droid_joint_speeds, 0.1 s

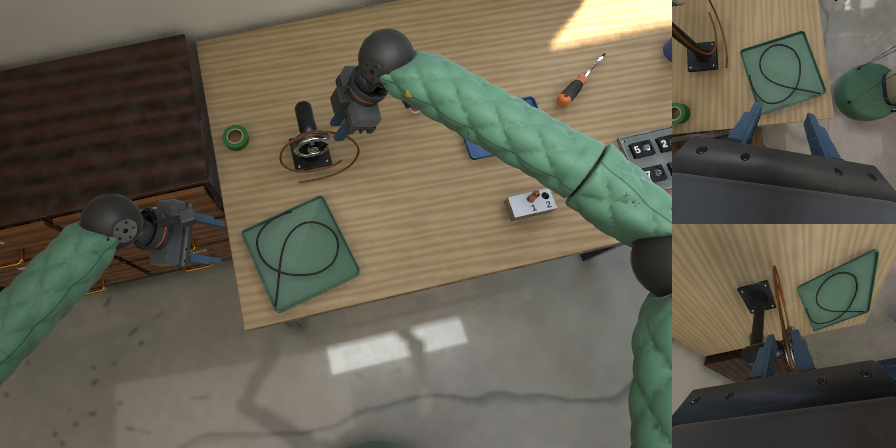R joints 97 24 -97 69 -66 73 -52, 967 -18 1051, -2 38 -93, -100 -6 0, 22. L joints 97 57 -100 101 119 -63 111, 789 248 1013, -2 -54 -84, -97 22 -12, 60. Torso joints 662. Camera 523 41 1889, 29 -3 -96, -15 -99 -2

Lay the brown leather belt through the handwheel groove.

[0.01, 0.02, 0.00, 0.04, 0.00, 0.00, 0.01, 0.80, 0.00, 0.00, 0.00, 0.00, 0.00, 0.00, 0.00, 0.46, 0.000]
